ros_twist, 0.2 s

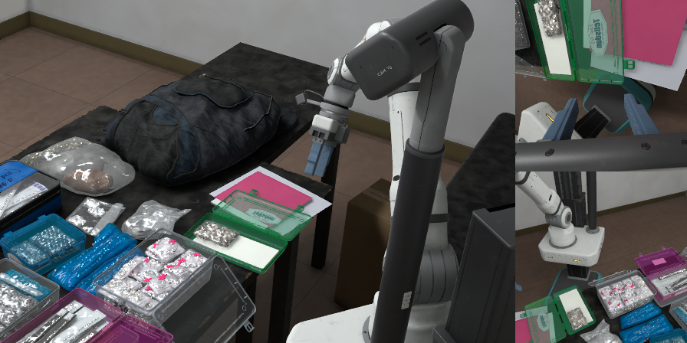R 518 -28 890, -30 40 -86, 53 -68 -50, 58. Camera -838 752 1866, 76 -36 -54, -39 -92 6

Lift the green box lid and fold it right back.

finished: true
